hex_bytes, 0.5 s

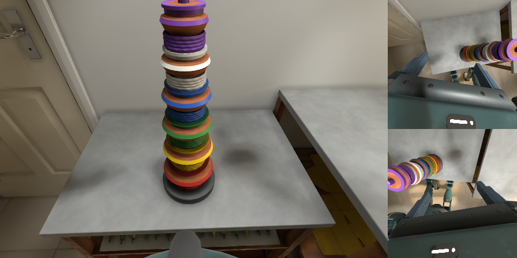R 146 6 322, -1 100 4, 94 0 35, 110. L -205 16 308, 15 91 40, 94 0 -35, 110. Base. Camera 492, 0 67 74, 100 0 0

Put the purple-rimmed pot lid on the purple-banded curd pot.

done
